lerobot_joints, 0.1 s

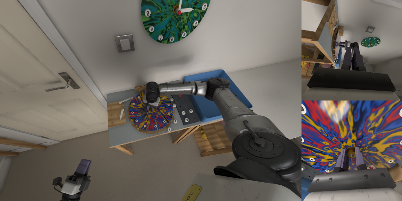R joints 43 53 -62 108 65 -85 -68, 448 -276 41, -3 7 -100, 89 45 0, 21. L joints 70 59 -124 118 81 42 -115, 418 163 118, 57 -82 2, -1 1 100, 8. Torso joints 467. Base. Head -43 59. Camera 209 -46 692, 37 -35 -86, -69 -73 0
{"right_j1.pos": 42.8, "right_j2.pos": 52.6, "right_j3.pos": -61.8, "right_j4.pos": 107.9, "right_j5.pos": 65.2, "right_j6.pos": -85.4, "right_j7.pos": -68.1, "right_grip.pos": 23, "left_j1.pos": 70.1, "left_j2.pos": 58.7, "left_j3.pos": -124.3, "left_j4.pos": 117.6, "left_j5.pos": 81.3, "left_j6.pos": 42.5, "left_j7.pos": -114.5, "left_grip.pos": 8, "t1.pos": 466.8, "forward.pos": 0.0, "left.pos": 0.0, "turn_left.pos": 0.0, "pan.pos": -43.4, "tilt.pos": 59.5}

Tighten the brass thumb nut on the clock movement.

{"right_j1.pos": 39.3, "right_j2.pos": 52.5, "right_j3.pos": -57.8, "right_j4.pos": 109.3, "right_j5.pos": 62.4, "right_j6.pos": -85.4, "right_j7.pos": -40.0, "right_grip.pos": 19, "left_j1.pos": 70.0, "left_j2.pos": 58.7, "left_j3.pos": -124.3, "left_j4.pos": 117.5, "left_j5.pos": 81.3, "left_j6.pos": 42.5, "left_j7.pos": -114.6, "left_grip.pos": 10, "t1.pos": 466.9, "forward.pos": 0.0, "left.pos": 0.0, "turn_left.pos": 0.0, "pan.pos": -43.5, "tilt.pos": 59.4}
